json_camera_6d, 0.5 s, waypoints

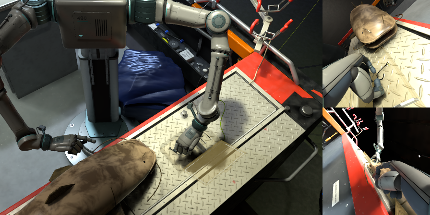R -326 178 1406, 55 57 61, 83 -43 -36, 0, tips 33 78 95, 29 111 116, 6 29 74, -8 26 69, -19 29 64. L 91 176 1445, -6 61 79, 71 -53 47, 4, tips 17 -32 104, 18 -65 105, 6 -36 87, -8 -31 78, -19 -32 70. Camera 2075, 10 -57 -82
{"right": {"position": [-0.326, 0.178, 1.406], "rotation": [-0.057, -0.700, 0.712, 0.831, -0.428, -0.355], "gripper": 0.000, "thumb": [0.033, 0.078, 0.095], "index": [0.029, 0.111, 0.116], "middle": [0.006, 0.029, 0.074], "ring": [-0.008, 0.026, 0.069], "little": [-0.019, 0.029, 0.064]}, "left": {"position": [0.091, 0.176, 1.445], "rotation": [-0.702, -0.588, 0.401, 0.709, -0.529, 0.466], "gripper": 0.004, "thumb": [0.017, -0.032, 0.104], "index": [0.018, -0.065, 0.105], "middle": [0.006, -0.036, 0.087], "ring": [-0.008, -0.031, 0.078], "little": [-0.019, -0.032, 0.070]}}

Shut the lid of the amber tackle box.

{"right": {"position": [-0.326, 0.178, 1.406], "rotation": [-0.057, -0.700, 0.712, 0.831, -0.428, -0.355], "gripper": 0.000, "thumb": [0.032, 0.078, 0.094], "index": [0.029, 0.111, 0.116], "middle": [0.006, 0.028, 0.075], "ring": [-0.009, 0.026, 0.069], "little": [-0.019, 0.029, 0.065]}, "left": {"position": [0.112, 0.119, 1.383], "rotation": [-0.828, -0.558, -0.063, 0.367, -0.622, 0.691], "gripper": 0.004, "thumb": [0.017, -0.031, 0.104], "index": [0.018, -0.064, 0.105], "middle": [0.006, -0.036, 0.087], "ring": [-0.008, -0.031, 0.077], "little": [-0.018, -0.032, 0.070]}}
